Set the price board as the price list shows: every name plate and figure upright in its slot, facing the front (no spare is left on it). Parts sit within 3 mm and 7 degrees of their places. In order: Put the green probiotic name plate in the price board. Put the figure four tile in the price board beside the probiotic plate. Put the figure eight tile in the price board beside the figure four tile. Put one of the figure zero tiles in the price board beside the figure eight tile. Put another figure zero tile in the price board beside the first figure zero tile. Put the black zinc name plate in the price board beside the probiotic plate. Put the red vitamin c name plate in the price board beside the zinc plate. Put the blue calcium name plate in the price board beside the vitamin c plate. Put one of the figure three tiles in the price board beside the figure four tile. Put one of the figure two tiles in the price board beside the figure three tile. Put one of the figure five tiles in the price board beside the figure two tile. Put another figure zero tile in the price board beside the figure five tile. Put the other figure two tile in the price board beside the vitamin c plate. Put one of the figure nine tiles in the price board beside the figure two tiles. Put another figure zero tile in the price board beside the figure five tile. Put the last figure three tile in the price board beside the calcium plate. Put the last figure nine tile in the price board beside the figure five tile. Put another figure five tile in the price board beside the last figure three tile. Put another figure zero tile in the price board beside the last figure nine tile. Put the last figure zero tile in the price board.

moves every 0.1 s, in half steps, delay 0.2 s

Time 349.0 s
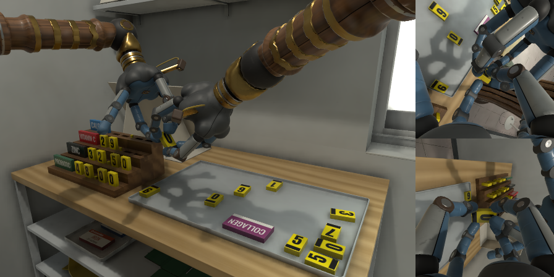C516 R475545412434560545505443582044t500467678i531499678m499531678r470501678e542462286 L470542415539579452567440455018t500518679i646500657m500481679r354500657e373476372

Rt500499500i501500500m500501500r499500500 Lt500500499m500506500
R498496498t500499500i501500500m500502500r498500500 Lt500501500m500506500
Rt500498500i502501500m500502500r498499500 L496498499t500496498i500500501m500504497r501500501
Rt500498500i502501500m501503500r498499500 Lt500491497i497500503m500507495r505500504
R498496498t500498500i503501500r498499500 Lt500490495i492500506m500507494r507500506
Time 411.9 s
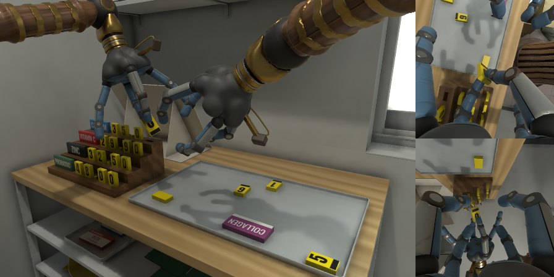C516 R486535404434560545425444466091t500444679i554500679m500554679r446500679e545459274 L456535436535593485526475407008t500514679i619500676m500487679r382500676e369480363

R508488491 L474498548549550510500
R505490495 L473500549548550514500
R501494496 L477504550547550518500
L481514551545548520500
L486534554539540520500
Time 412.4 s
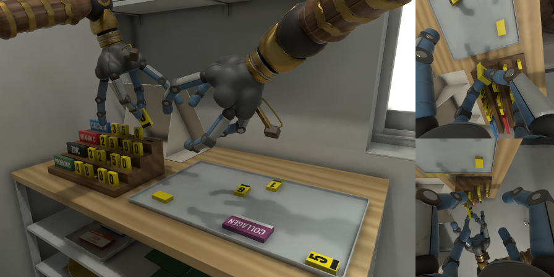C516 R490532402434560545425444466100t500440679i559500679m500559679r440500679e546457271 L449535451526596514477520405008t500514679i616500677m500487679r384500677e366481360

L493552554531530517500
L499556541516516510500
L506548522505506503500
L504526509
hold
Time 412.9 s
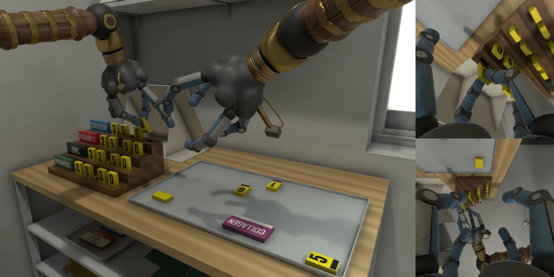C516 R490532402434560545425443466100t500440679i559500679m500559679r440500679e546457271 L447546465519593532447537423008t500514679i616500677m500487679r384500677e367480363

L497500497
hold
hold
L498508498500498498500
L499514496501498496500
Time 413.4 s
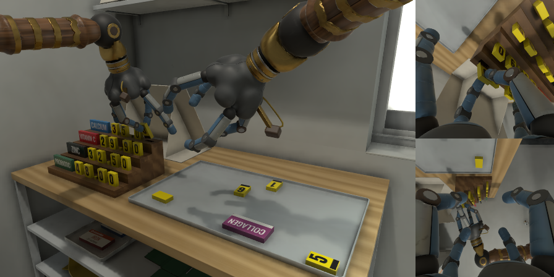C516 R490532402434560545425443466100t500440679i559500679m500559679r440500679e546457271 L448548466519593532447537424008t500514679i616500677m500487679r384500677e367480363

L497512495
L494504499502500500500
L494500501503500503500
L496500499505498505500
L505502495509494514500
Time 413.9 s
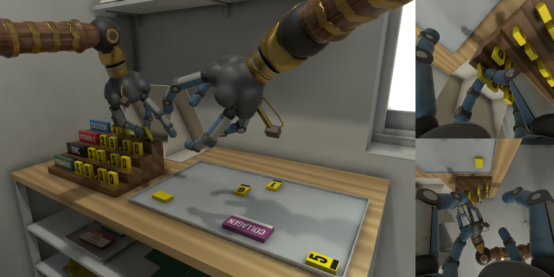C516 R490532402434560545425443466100t500440679i559500679m500559679r440500679e546457271 L447551466519592533448538424008t500514679i616500677m500487679r384500677e367481362

L510502490514490519500
L508500490509492514500
hold
L496498499498500502500
L498498502493500503500e503488533
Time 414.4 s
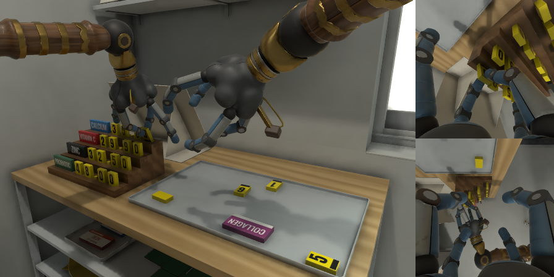C516 R490532402434560545425443466100t500440679i559500679m500559679r440500679e546457271 L449552465507591541448538424008t500514679i616500677m500487679r384500677e370480362

L501500506484500507500e514476558
L504502511477502511500
L509502514474502515500
L509504514474500517500t500495497i499500500m500507496
L508508512476500515500t500498499m500502499
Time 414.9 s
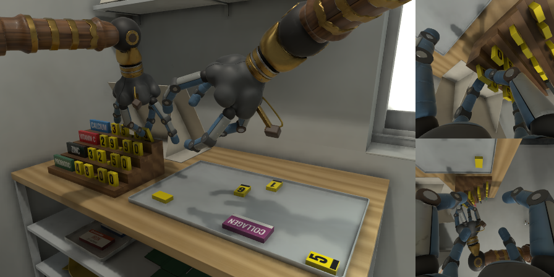C516 R489532402434560545425444466100t500440679i559500679m500559679r440500679e546457271 L449552466502595531446527420007t500514679i616500677m500487679r384500677e372476372

L504508509481500512500t500501500i501500500m500499500
L501502504489500506500t500502500i501500500m500499500
Lt500503500m500499499
Lt500503500m500498499
Lm500498500
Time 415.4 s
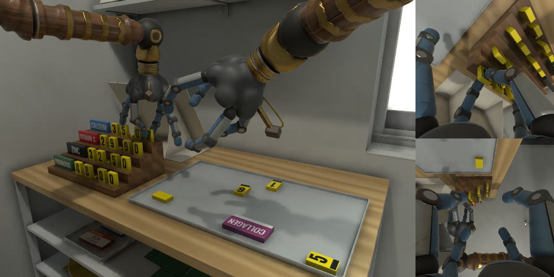C516 R490532402434560545425443466100t500440679i559500679m500559679r440500679e546457271 L451554469490599513444505417011t500515679i617500677m500485679r384500677e383465388

Li509500495r490500495
Li517500490r483500491
Lt500499500i520500488r483500490
L497498497i519500487r484500489
L497498497i513500490r486500489
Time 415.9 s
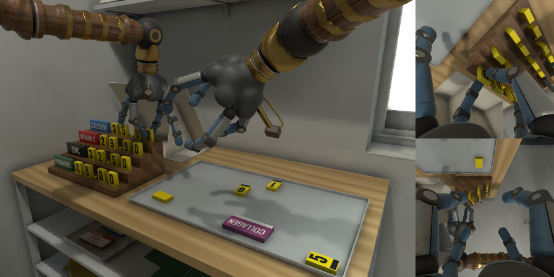C516 R490532402434560545425443466100t500440679i559500679m500559679r440500679e546457271 L451554468490599513444505417015t500518679i628500670m500483679r372500671e383465388

L495488497i508500494r489500492
L493460496i504500496r493500495
L481438494502494498500t500504500m500496500r497500498
L452432484505480495500t500510500m500490500
L426434472509466494500t500515500i503500497m500485500
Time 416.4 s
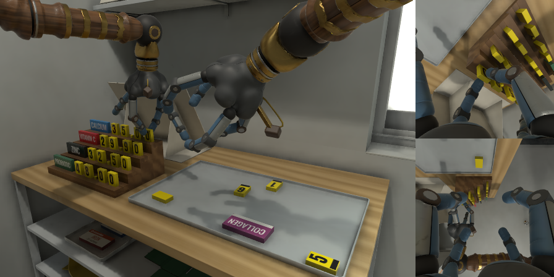C516 R490532402434560545425443466100t500440679i559500679m500559679r440500679e546457271 L450548468490599514444506417014t500517679i645500659m500483679r355500658e380467386

L405440465512460490500t500517500i503500497m500482500
L394450461515460489500t500517500i503500497m500481500
L386460457517460487500t500517500m500481500
L384466457517464487500t500518500i503500497m500481500
L384470459519468488500t500517500i503500497m500482500
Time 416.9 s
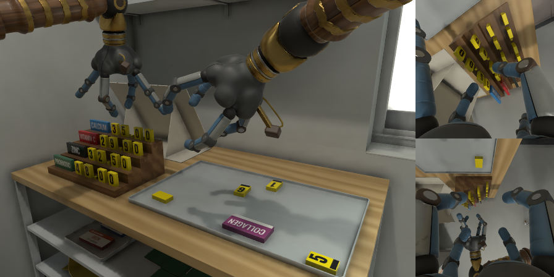C516 R489532402434560545425443466100t500440679i559500679m500559679r440500679e546457271 L428532460495597522474520406059t500540679i639500663m500461679r354500658e366481360

L388472460519474488500
L409478466516482491500i505500496
L433484478511490496500
L462492488
Li505500496
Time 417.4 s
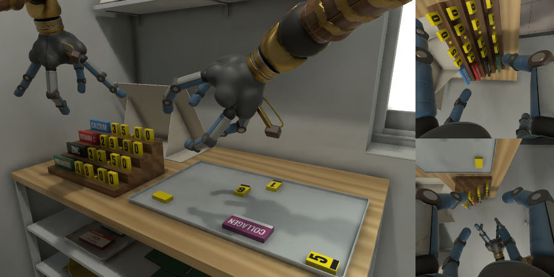C516 R490532402434560545425443466100t500440679i559500679m500559679r440500679e546457271 L401524451500593537500537407099t500559679i638500664m500441679r354500658e363486330

L496500499500498502500i504500496
hold
R497498497498500498500t500502500i498500500m500498500r502500500
R496504499493498486500t500508500i492500500m500492500r507500500e529478527
R493510505486496470500t500512500i488500500m500488500r512500500 Li501500499
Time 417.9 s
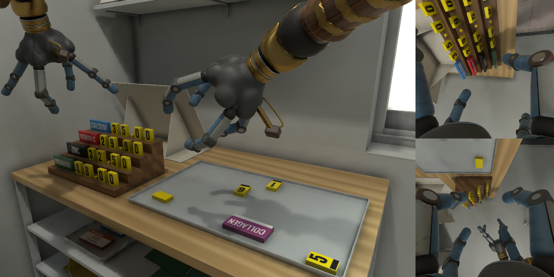C516 R490532402434560545425443466100t500440679i559500679m500559679r440500679e546457272 L398524450499593538501538407100t500559679i645500658m500440679r354500658e363486329

R483520515482490457500t500512500i488500500m500488500r512500500
R472528525482482451500t500512500i488500500m500488500r512500500e519486604
R467534530483476447500t500506500i490500500m500490500r511500500e474528605
R462542535485466444500t500503499i495500499m500495499r504500499e435556603
R458548534489458447500t500502500i498500500m500498500r501500500e415562601
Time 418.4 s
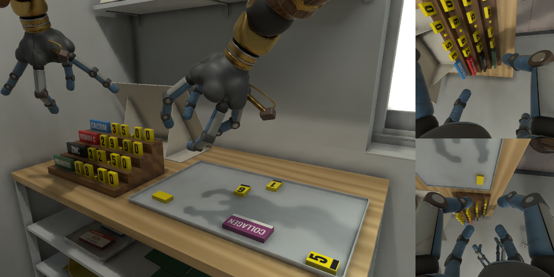C516 R487539405455584529413466463068t500457679i544500679m500544679r455500679e552453293 L398524450499593538501538407100t500559679i646500657m500440679r354500658e363486329

R461546529493456458500t500501500i499500500m500499500r501500500e416552586
R464544523495454466500t500503500i495500499m500494499r506500499e427538574
R467544522494450470500t500502500i498500500m500498500r503500500e450512583
R466548524495444474500t500502499i497500499m500497499r502500499
R467550528496438479500t500501501i501500501m500501501r499500501
